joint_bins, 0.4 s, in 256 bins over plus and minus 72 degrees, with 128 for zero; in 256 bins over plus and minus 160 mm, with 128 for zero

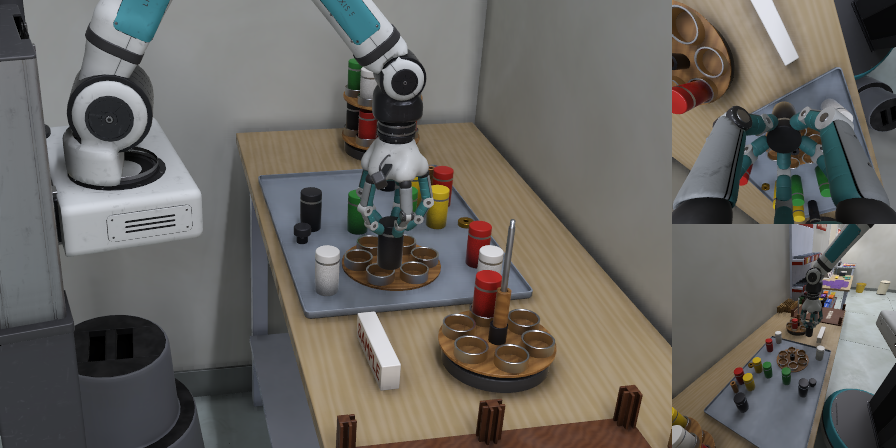R joints 13 17 124 0 38 -100, 480 -96 172, 1 0 -100, 5 100 0, 35, tips 0 -25 146, 24 -8 145, 15 21 145, -15 21 145, -24 -8 145. Torso joints 719. Base. Camera -131 -1327 873, 34 82 -46, 93 -37 3

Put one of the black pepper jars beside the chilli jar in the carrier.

144 141 111 129 131 109 33 128 128 128 128 128 128 128 128 128 128 128 128 128 128 128 128 128 128 128
